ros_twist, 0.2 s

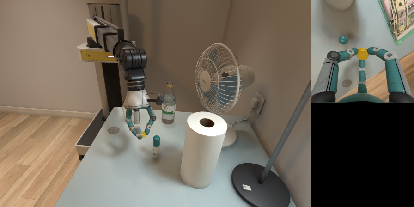R 769 426 883, 34 13 -93, 55 -83 8, 27, tips 0 -21 146, 20 11 147, -18 10 146. Camera 1218 526 1279, -85 -9 -52, -12 99 1

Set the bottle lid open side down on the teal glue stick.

twist: {linear: {x: -0.072, y: 0.105, z: -0.025}, angular: {x: 0.16, y: 0.36, z: -0.57}}
gripper: {position: 0.013}
thumb: {thumb_x: 0.000, thumb_y: 0.000, thumb_z: 0.000}
index: {index_x: 0.000, index_y: 0.000, index_z: 0.000}
middle: {middle_x: 0.000, middle_y: 0.000, middle_z: 0.000}
